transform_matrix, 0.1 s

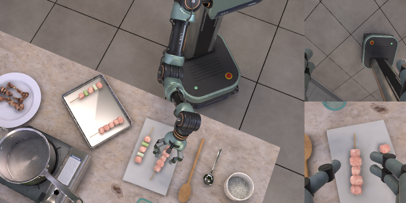R 617 -551 126, 25 -48 -84, -79 -61 11, 45, tips 0 -32 146, 12 31 147, -12 31 147. L 314 326 204, 0 0 -100, 0 -100 0, 126, tips 0 75 145, 12 -74 147, -12 -74 147. Camera 858 -697 1585, -31 12 -94, 36 93 0
right matrix: 0.561 -0.788 0.253 0.617 -0.638 -0.606 -0.475 -0.551 0.528 0.105 -0.843 0.126; gripper: 0.045; thumb: 0.000 -0.032 0.146; index: 0.012 0.031 0.147; middle: -0.012 0.031 0.147
left matrix: 1.000 -0.001 -0.002 0.314 -0.001 -1.000 0.000 0.326 -0.002 0.000 -1.000 0.204; gripper: 0.126; thumb: 0.000 0.075 0.145; index: 0.012 -0.074 0.147; middle: -0.012 -0.074 0.147

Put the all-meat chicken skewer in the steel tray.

right matrix: 0.561 -0.788 0.254 0.613 -0.637 -0.607 -0.476 -0.549 0.529 0.105 -0.842 0.111; gripper: 0.046
left matrix: 1.000 -0.001 -0.001 0.314 -0.001 -1.000 0.000 0.326 -0.001 0.000 -1.000 0.204
